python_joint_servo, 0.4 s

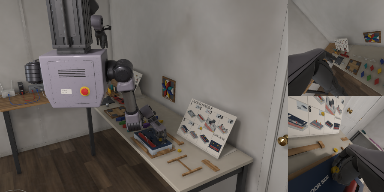R joints 9 7 70 -25 -99 122, 377 -432 66, 0 -2 -100, -56 -83 2, 18, tips 9 30 124, 22 60 125, 5 66 126, -12 42 56, -27 39 53. L joints 81 -21 66 164 111 -171, 644 -31 669, 0 0 -100, -100 0 0, 96, tips 15 12 123, 26 -105 124, 5 -106 125, -16 -106 122, -40 -102 103. Torso joints 785. Base. Camera -1198 -352 967, 94 2 -35, 1 -100 -2
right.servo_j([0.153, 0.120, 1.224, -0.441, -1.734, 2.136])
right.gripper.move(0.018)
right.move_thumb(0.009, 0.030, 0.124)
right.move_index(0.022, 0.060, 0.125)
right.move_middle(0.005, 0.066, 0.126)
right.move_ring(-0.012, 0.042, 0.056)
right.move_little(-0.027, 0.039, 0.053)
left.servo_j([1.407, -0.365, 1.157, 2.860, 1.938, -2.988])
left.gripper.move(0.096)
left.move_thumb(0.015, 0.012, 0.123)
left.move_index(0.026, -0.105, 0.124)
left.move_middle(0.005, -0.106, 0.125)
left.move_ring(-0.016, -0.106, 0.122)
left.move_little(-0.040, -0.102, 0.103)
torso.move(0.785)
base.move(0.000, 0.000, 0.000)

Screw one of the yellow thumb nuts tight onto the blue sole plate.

right.servo_j([0.206, 0.130, 1.163, -0.355, -1.825, 2.296])
right.gripper.move(0.000)
right.move_thumb(0.022, 0.068, 0.106)
right.move_index(0.020, 0.041, 0.117)
right.move_middle(0.005, 0.045, 0.116)
right.move_ring(-0.012, 0.043, 0.055)
right.move_little(-0.027, 0.040, 0.051)
left.servo_j([1.404, -0.364, 1.162, 2.858, 1.942, -2.992])
